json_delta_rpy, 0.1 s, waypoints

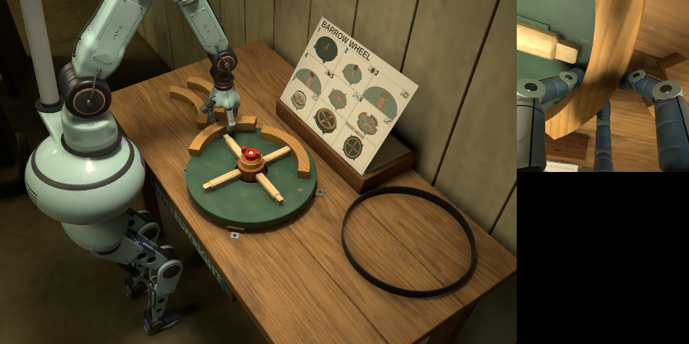R 364 -57 82, 1 1 -100, 20 98 1, 35, tips 0 -31 147, 19 12 145, -20 12 144. Base. Camera -242 -1194 1207, 37 58 -73, 84 -54 0

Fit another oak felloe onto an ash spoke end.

{"arm": {"position": {"x": 4.6, "y": -7.3, "z": -7.3}, "rotation": {"roll": -0.1, "pitch": 0.1, "yaw": -0.1}, "grip": 0.14, "thumb": {"thumb_x": 0.0, "thumb_y": 15.9, "thumb_z": -6.0}, "index": {"index_x": -2.1, "index_y": -9.7, "index_z": -2.3}, "middle": {"middle_x": -0.6, "middle_y": -7.8, "middle_z": -1.2}}}
